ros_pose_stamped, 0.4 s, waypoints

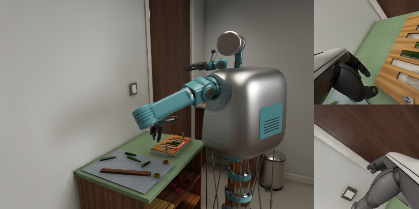R 463 -28 507, 37 93 -3, 90 -37 -23, 96, tips 15 -12 123, 21 106 124, 4 106 125. L 369 308 97, 1 4 -100, -100 -1 -1, 15, tips 15 -26 124, 16 -68 126, 6 -43 74. Base. Camera -719 957 615, 83 -51 -23, -53 -85 -4
right_pose: {position: {x: 0.4634, y: -0.0282, z: 0.5069}, orientation: {x: -0.638, y: -0.331, z: -0.528, w: 0.452}}
right_gripper: {position: 0.0960}
right_thumb: {thumb_x: 0.0150, thumb_y: -0.0120, thumb_z: 0.1231}
right_index: {index_x: 0.0212, index_y: 0.1056, index_z: 0.1243}
right_middle: {middle_x: 0.0040, middle_y: 0.1063, middle_z: 0.1253}
left_pose: {position: {x: 0.3690, y: 0.3079, z: 0.0972}, orientation: {x: -0.712, y: 0.702, z: 0.008, w: 0.017}}
left_gripper: {position: 0.0145}
left_thumb: {thumb_x: 0.0152, thumb_y: -0.0261, thumb_z: 0.1241}
left_index: {index_x: 0.0157, index_y: -0.0679, index_z: 0.1257}
left_middle: {middle_x: 0.0064, middle_y: -0.0434, middle_z: 0.0740}
base: {forward: 0.0000, left: 0.0000, turn_left: 0.000}

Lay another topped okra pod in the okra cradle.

left_pose: {position: {x: 0.3690, y: 0.3411, z: 0.0956}, orientation: {x: -0.850, y: 0.526, z: -0.025, w: -0.012}}
left_gripper: {position: 0.0148}
left_thumb: {thumb_x: 0.0153, thumb_y: -0.0258, thumb_z: 0.1242}
left_index: {index_x: 0.0156, index_y: -0.0681, index_z: 0.1257}
left_middle: {middle_x: 0.0063, middle_y: -0.0435, middle_z: 0.0735}
base: {forward: -0.0002, left: -0.0001, turn_left: 0.000}
